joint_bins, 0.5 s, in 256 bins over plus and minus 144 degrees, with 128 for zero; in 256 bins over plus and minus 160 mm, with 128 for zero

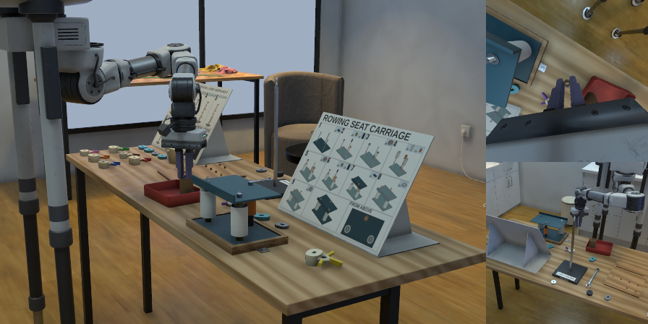R joints -24 98 94 143 89 81 21, 441 -215 118, 0 0 -100, -65 76 0, 12. Torso joints 590. Base. Camera -299 -1731 539, 51 83 -23, 85 -52 0

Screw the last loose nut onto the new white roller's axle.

133 133 123 123 121 128 95 15 128 128 128 128
